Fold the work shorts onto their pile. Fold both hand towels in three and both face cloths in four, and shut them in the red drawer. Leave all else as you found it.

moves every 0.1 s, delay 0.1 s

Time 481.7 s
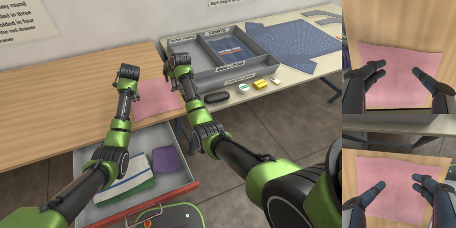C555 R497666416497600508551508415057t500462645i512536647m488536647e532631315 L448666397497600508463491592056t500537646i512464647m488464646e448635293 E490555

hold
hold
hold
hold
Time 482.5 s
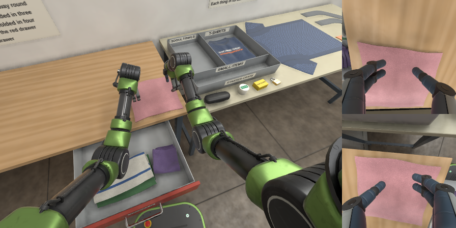C555 R498666416497600508551508415057t500462645i512536647m488536647e532631315 L448666397497600508463491592056t500537646i512464647m488464646e448635293 E490555

R499517506497501499500 L497517507497501499500
R498524508496502498500 L496524510496501498500
R498526509495502498500 L495526511495501498500
R498527509496502498500 L495527511495501498500
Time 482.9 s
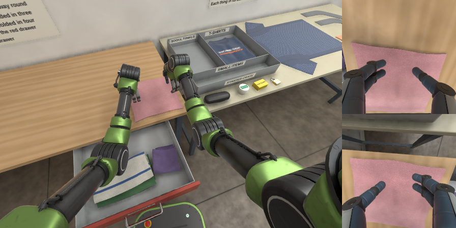C555 R497673418499600504550504413057t500462645i512536647m488536647e531628318 L447673400499600504464496593056t500537646i512464647m488464646e447632296 E490555

R498524509496502499500 L495525510496501499500
R498517506 L497517506
L499508502
hold
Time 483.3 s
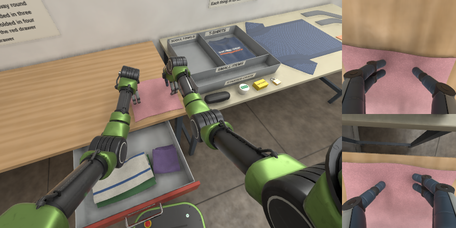C555 R496680421500600500548500412057t500462645i512536647m488536647e530623322 L446680403500600500464500593056t500537646i512464647m488464646e447629300 E490555

hold
hold
hold
R501501498 L500501499
R501503498 L500503500
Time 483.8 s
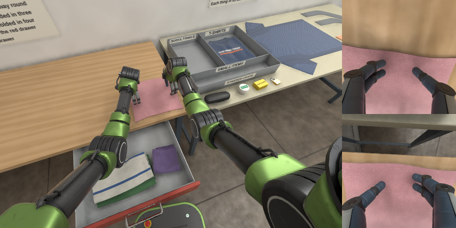C555 R496680421500600500548500412057t500462645i512536647m488536647e530623322 L446680403500600500464500593056t500537646i512464647m488464646e447629300 E490555

R501504498 L500505500500500499500
R500505498 L500506500
R500505498 L500506499
R500505498 L500505499
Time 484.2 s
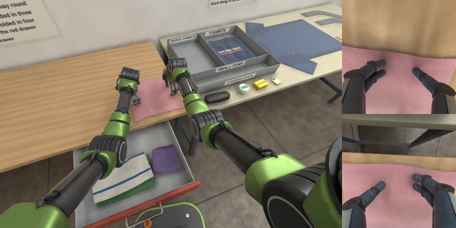C555 R497682421500600500548500412057t500462645i512536647m488536647e530623321 L446682403500600500464500593056t500537646i512464647m488464646e446629300 E490555

R500505499 L500504499
R500504499 L500504499
R500504499 L500504498
R500505499 L500505498
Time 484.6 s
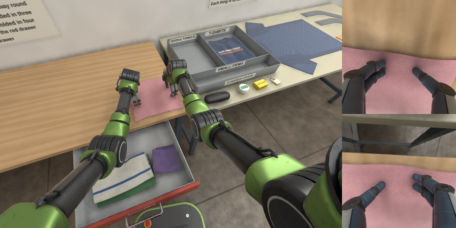C555 R496684421500600500548500412057t500462645i512536647m488536647e530623322 L446684404500600500464500593056t500537646i512464647m488464646e446629300 E490555

R500499499 L500499499
Li500499500
Rt500501501
hold
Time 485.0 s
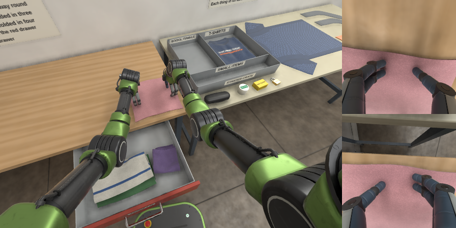C555 R496684421500600500548500412056t500463645i512536647m488536647e530623322 L446684404500600500464500593056t500537645i512464647m488464646e446629300 E490555

Rm500499500
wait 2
R501501498 L500501498
R501502498 L500502498
L500503499
R500502499t500503499i500498500m500498500 L500503499t500498500i500501500m500501500
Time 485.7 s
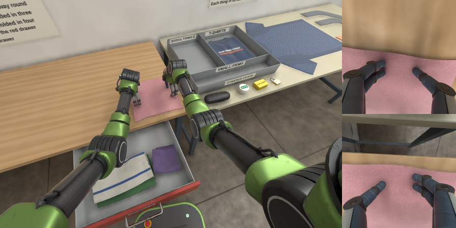C555 R497684421500600500548500412056t500463646i512536647m488536647e530623322 L446684404500600500464500593056t500537645i512464646m488464646e446629300 E490555

R500503499t500510498i500493499m500493499 L500503499t500489498i500508499m500508499
Rt500517496i500487498m500487498 Lt500481496i500514498m500514498
Rt500517496i500486498m500486498 L500503499t500479495i500517497m500516497
Rt500510498 Lt500488497i500512498m500512498
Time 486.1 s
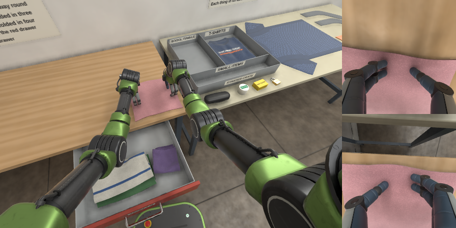C555 R496684421500600500548500412035t500475643i512528645m488528645e530623322 L446684404500600500464500593034t500524643i512473645m488473645e446629301 E490555

R500502499t500503500i500495500m500495500 Lt500496500i500506500m500506500
R500502499500500500500t500499502i500498501m500498501 L500502499t500502502i500502501m500502501
Rt500498502i500500501m500500501 Lt500503503i500501502m500500502
Rt500497502 Lt500503502i500500501
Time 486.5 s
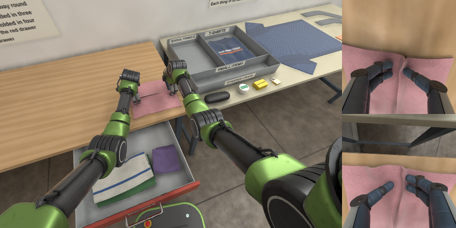C555 R496684421500600500548500412024t500481643i512521645m488522645e529622323 L446684404500600500464500593021t500518642i512480645m488480645e446629301 E490555

R500503499t500498501 Lm500499501
Rt500498501i500501501m500501501 Lt500502501i500500501
R500504499t500498501 Lm500499501
Ri500501501 Lt500503501i500499501m500498501
R500503499t500495501i500504501m500504501 Lt500506501i500496501m500495501
Rt500491501i500507501m500507501 Lt500510502i500492501m500491501
Rt500490501i500509501m500508501 Lt500511501i500490501m500490501
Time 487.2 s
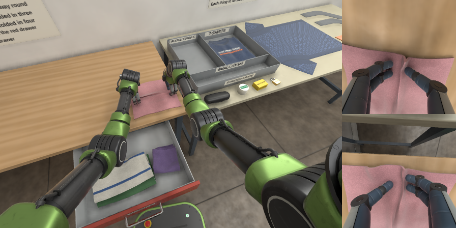C555 R496684421500600500548500412028t500478645i512522645m488522645e529622323 L446684404500600500464500593026t500522644i512479646m488479646e446628301 E490555

Rt500491501i500509501m500508501 Lt500509501i500490501m500490501
Rt500493501i500508502m500508502 Lt500508501i500491501m500492501
Rt500494501i500507502m500507502 L500503497t500506501i500492501m500493501
Ri500506501m500507501 Lt500505501i500493501m500494501
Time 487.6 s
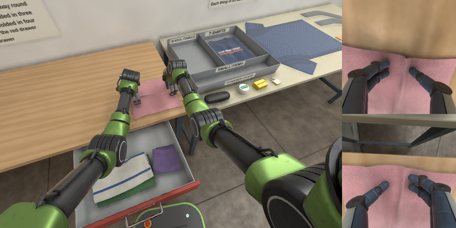C555 R496684421500600500548500412043t500469645i512529646m488528646e529622323 L446684404500600501464500593043t500531645i512471646m488471646e446629301 E490555

Rt500501500i500501501m500501501 Lt500499500i500499500m500500501
Rt500509498i500495499m500494499 Lt500490498i500507499m500508499
Rt500516496i500489498m500488498 Lt500481495i500515497m500515497
Rt500519494i500485496m500485496 Lt500477492i500519496m500519495
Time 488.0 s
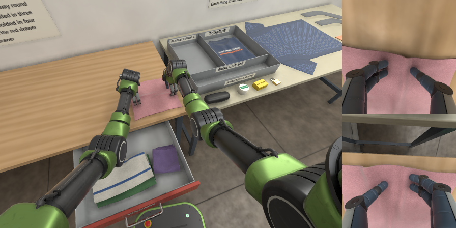C555 R496684421500600500548500412038t500472645i512528646m488527646e529622323 L446684404501600500464500593038t500527644i512472646m488473646e446629301 E490555

Rt500518494i500485496m500485496 Lt500481494i500516496m500516496
R500501499t500510497i500490498m500490498 Lt500492499i500509499m500509499
R500500499t500501502i500497501m500497501 L499501499t500501503i500502501m500502501
R500501498t500495504i500502503m500501503 L499501499t500505504i500500502m500499502
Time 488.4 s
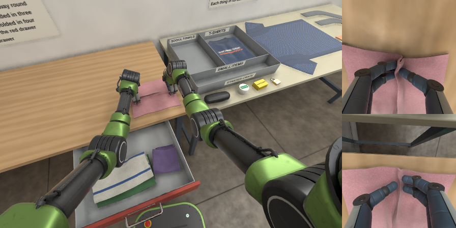C555 R497685421500600500548500412005t500490639i512512642m488512642e530622322 L446685403501600500464500593004t500509640i512487643m488488643e446629300 E490555

Rt500494504 Li500499502m500498502
R500503499m500502502 L500503499t500505503i500498502
Ri500503502m500503502 Lm500497502
Rt500496502 Lt500504502
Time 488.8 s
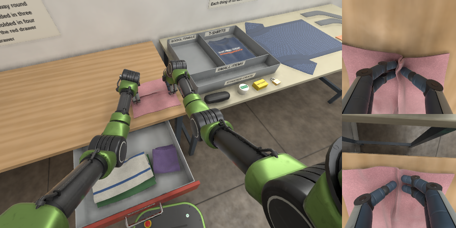C555 R496684421500600500548500412009t500486643i512513644m488512644e529622323 L446684404500600500464500593008t500512643i512487644m488488644e446629301 E490555

Ri500503502 Lt500504502i500497502
Rt500494502i500505502m500505502 Lt500506502i500495502m500495502
R501504498t500492502i500508502m500508502 Lt500509502i500492502m500492502
R501503498t500491502i500509502m500510502 Lt500510502i500490502m500490502
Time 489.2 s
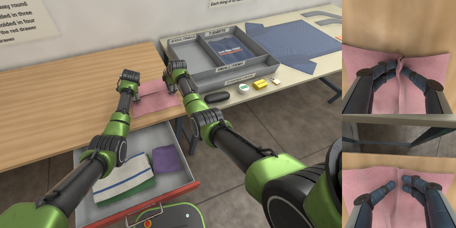C555 R496684422500600501548501412014t500483644i512515645m488514645e529622323 L446684404500600501464499593013t500516644i512486645m488486645e446629301 E490555

Rt500491502i500509502m500510502 Lt500510502i500490502m500490502
Rt500492502i500509502m500509502 L499504498t500509502i500490502m500491502
Ri500508502m500508502 Lm500492501
Rt500494501i500507501m500507501 L500504498t500506501i500492502m500492501
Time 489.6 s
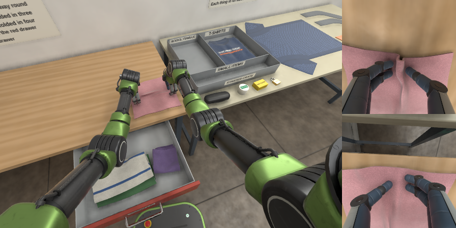C555 R496684422500600501548501412028t500477645i512521646m488522646e529622323 L446684404500600501464499593028t500523645i512479646m488478646e446629301 E490555

Rt500500501i500501500m500501500 L500504498t500501500i500498501m500499500
R500504498t500508498i500495499m500494499 Lt500492498i500505499m500507499
Rt500516494i500489497m500488497 L500503498t500483495i500512497m500514497
R500503498t500520491i500484495m500484495 Lt500476490i500518494m500519494
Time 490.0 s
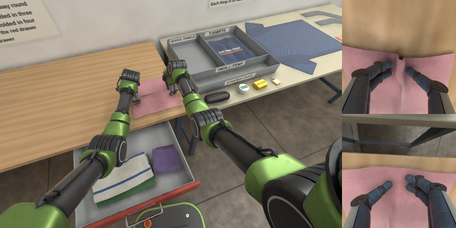C555 R496684421500600500548500412017t500483643i512518645m488518645e529622323 L446684404500600500464500593018t500517643i512482645m488482645e446629301 E490555

Rt500517492i500485495m500485495 Lt500481492i500516495m500516495
R500501499t500509497i500491498m500491498 L500502499t500490496i500511497
Rt500504500i500496500m500495500 Lt500497500i500506499m500506499
R500501498t500501502i500498501m500498501 Lt500502502i500503500m500503500
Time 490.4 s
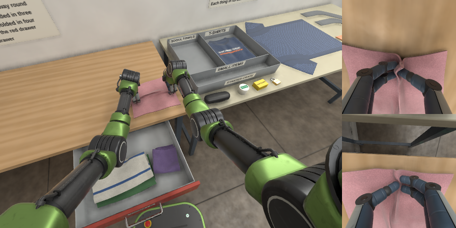C555 R496685421500600500548500412000t500492640i512510643m488510643e530622322 L446684404500600500464500593001t500507640i512489644m488489644e446629300 E490555

R500503498t500499502i500500501m500500501 Lt500504503i500501501m500501501
Rt500497502i500501501m500501501 L499503499t500504503i500500501m500499501
Rt500497502i500502501 Lt500504503i500499501
Rt500496502i500503502m500502501 Li500498501m500498501
Rm500503502 L500504499
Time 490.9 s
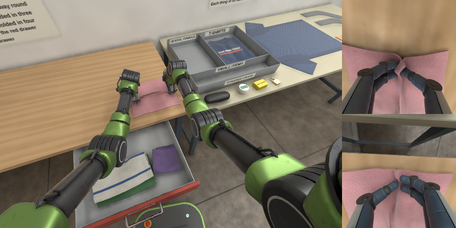C555 R496684421500600500548500412003t500490643i512510644m488510644e529622323 L446684404500600501464500593006t500511643i512488645m488489645e446629301 E490555

Rt500496502i500504502m500504502 Lt500503501i500498501m500497501
Rt500499503i500500503m500500503 Lt500500502i500501502m500501502
Rm500500502
Rt500501502i500499502m500499502 L500503498i500502501m500502501
R500504499t500503501i500497501m500497501 Lt500498501i500504500m500504500
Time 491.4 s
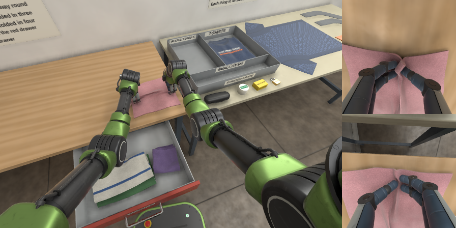C555 R496684422500600501548501412003t500489645i512509646m488509646e529622323 L446684404500600501464500593005t500511645i512489646m488490646e446629301 E490555

Rt500504501i500496501m500496501 Lt500497500i500504500m500505500
Rt500505500i500496500m500495500 Lt500501500i500504500
R501505498t500500499i500494500m500499500 L499504499t500501500i500505500m500506500
R501505498t500510496i500492497m500492497 Li500506499m500506499
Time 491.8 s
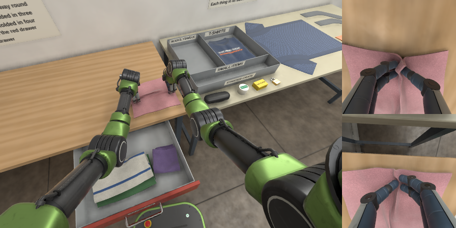C555 R496684422500600501548501412001t500490646i512508647m488509648e529622323 L446684404500600501464500593004t500512645i512490647m488492647e446629301 E490555

R501504498t500519490i500486493m500485493 Li500501499m500502499
R500503499t500528484i500480489m500479489 L499504500t500492497i500507497m500507497
L499503499t500483492i500514494m500514493
Lt500476487i500521490m500521489
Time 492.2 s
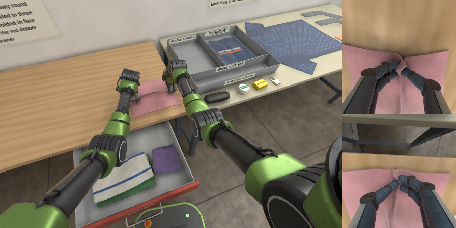C555 R496684421500600500548500412000t500491646i512507647m488507646e529622323 L446684404501600500464500593001t500510644i512491647m488493647e446628301 E490555

hold
hold
L500503499
hold
R500504498
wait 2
R500497499t500524486i500482491m500482491
R500494499t500507495i500497497m500497497
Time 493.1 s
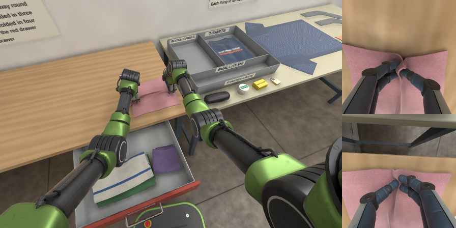C555 R496684421500600500548500412000t500491646i512507647m488507646e529623323 L446684404500600500464500593000t500509644i512492646m488494646e446629301 E490555

R500492499t500484500i500519500m500518500
R500491500t500476500i500527500m500524500
R500492500t500472501i500528500m500525501
R500494500499500499500t500483500i500516500m500517500
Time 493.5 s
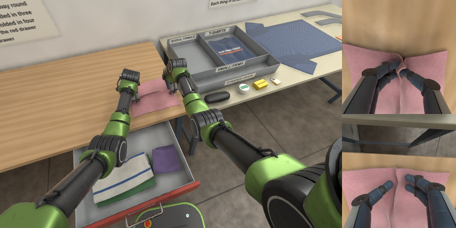C555 R496681421500600500548500412042t500470646i512530647m488528647e530623322 L446684404500600500464500593000t500509644i512492646m488494646e446629301 E490555

R499496500t500493500i500506500m500508500
R498497500
R498497501499500500500
R498498501
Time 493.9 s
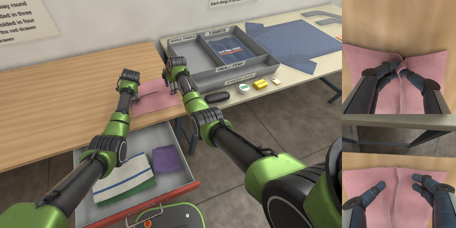C555 R496680421501600499548499412056t500463645i512536647m488535646e529621323 L446684404500600500464500593000t500509644i512492646m488494646e446629301 E490555

R498498501498500500500
R498499500
R498499500
hold
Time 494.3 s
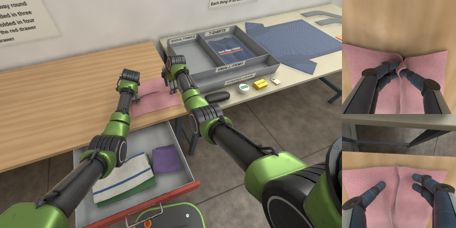C555 R496680422501600497548497412056t500463645i512536647m488535646e528619325 L446684404500600500464500593000t500509644i512492646m488494646e446629300 E490555

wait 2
R499500500
R498501502
R497503503
R496504503
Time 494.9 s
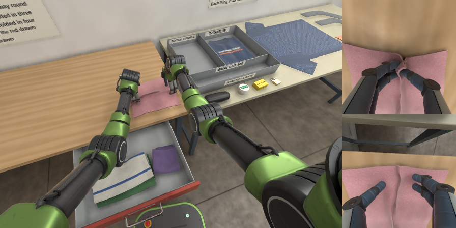C555 R495680422501600497548497412056t500463645i512536647m488535646e528617326 L446684404500600500464500593000t500509644i512492646m488494646e446629301 E490555

R496504503
R497504502501500499500
R498505501
R499504500
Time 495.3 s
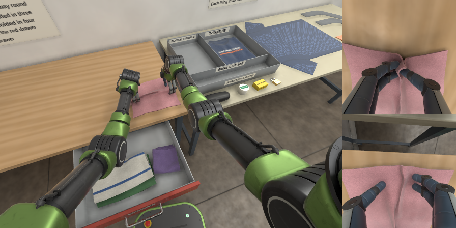C555 R494682424501600497548497412056t500463645i512536647m488535646e527615327 L446684404500600500464500593000t500509644i512492646m488494646e446629300 E490555

R499504499
R500504499
R500504499
R500505499
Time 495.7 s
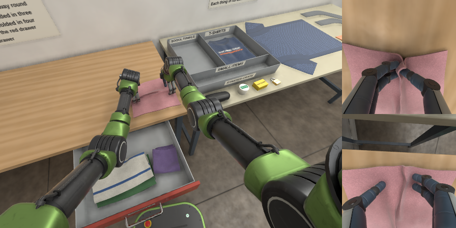C555 R493683424502600498548497412055t500463645i512536647m488535646e527614328 L446684404500600500464500593000t500509644i512492646m488494646e446629301 E490555

R501505498
R500499498 L500500499
R501499498
Rt500498500
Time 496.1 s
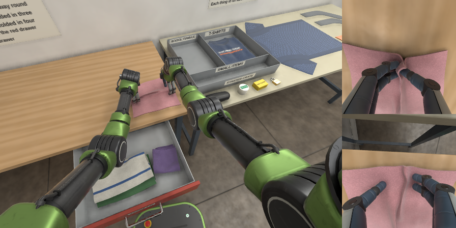C555 R493684425501600498548498412055t500464645i512536647m488536646e527614328 L446684404500600500464500593000t500509644i512492646m488494646e446629301 E490555

L500500499
hold
Rt500498501
hold
R500501497
R500503497
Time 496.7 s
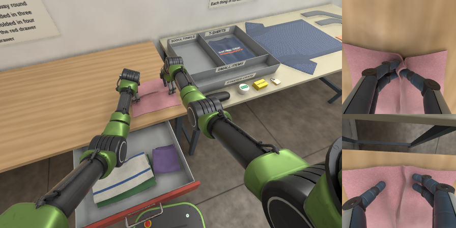C555 R494683424502600498548497412056t500462646i512536647m488536646e527614328 L446684404500600500464500593000t500509644i512492646m488494646e446629300 E490555

Rt500499500
hold
R501504498
Rt500503500i500497500m500497500
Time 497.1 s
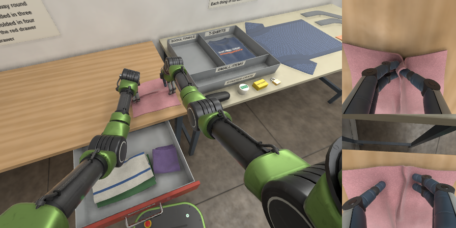C555 R493684424501600498548498412056t500463646i512536647m488536646e527614328 L446684404500600500464500593000t500509644i512492646m488494646e446629301 E490555

R501504497499500500500t500508499i500494499m500494499
Rt500517497i500487498m500487498
Rt500522495i500483497m500484497
R501503497t500516496m500487498
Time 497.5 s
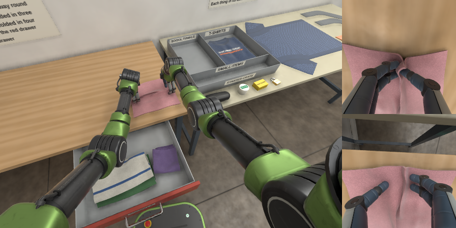C555 R494684424501600498548498412030t500478643i512525645m488525645e527614328 L446684404501600500464500593000t500509644i512492646m488494646e446629301 E490555

Rt500507499i500492499
R500502498t500500502i500497501m500496501
Rt500497503i500500502m500499502
R500503498m500500502
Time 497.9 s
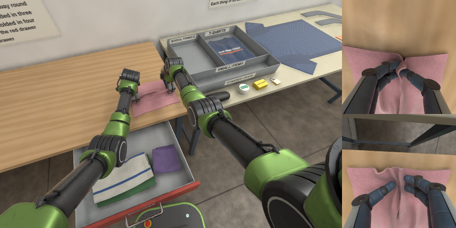C555 R494684424501600498548497412017t500484642i512518644m488518645e527613328 L446684404500600500464500593000t500509644i512492646m488494646e446629301 E490555

Rt500497502
hold
Rt500495502i500503501m500503501
Rt500490502i500507501m500507501
Rt500488502i500509501m500509501
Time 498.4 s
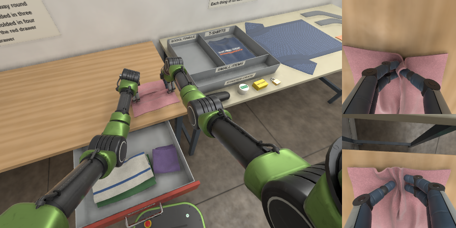C555 R493684425501600498548497412019t500483644i512519645m488519645e527613329 L446684404500600500464500593000t500509644i512492646m488494646e446629301 E490555

R501503497t500488502i500509501m500509501
Rt500489502i500508502m500508501
R501504497t500490502i500507502m500507501
Rt500491501
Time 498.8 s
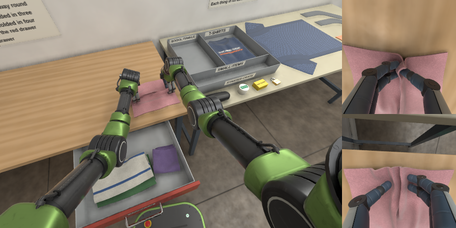C555 R493684425501600498548498412036t500474645i512527646m488527646e527613328 L446684404501600500464500593000t500509644i512492646m488494646e446629301 E490555

Rt500496501i500502501m500503501
Rt500506499i500495499m500495499
R501504497t500515496i500489497m500488497
Rt500523492i500482495m500482495
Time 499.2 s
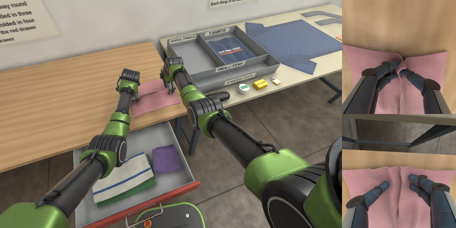C555 R493684425501600498548498412036t500474644i512526646m488527646e527613329 L446684404501600500464500593000t500509644i512492646m488494646e446629301 E490555

Rt500521492i500483495m500483495
Rt500512496i500488497m500488497
R500502498t500504500i500495500m500496500
Rt500500503i500499502m500499502
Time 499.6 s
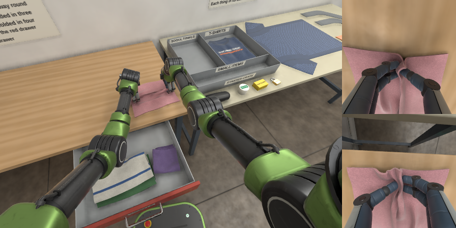C555 R494685424501600497548497412007t500490640i512513643m488514643e527613328 L446684404501600500464500593000t500509644i512492646m488494646e446629300 E490555

R500503498t500498503i500501502m500501502
Rt500497503
Ri500501501m500501501
Rt500496502i500502502m500502502
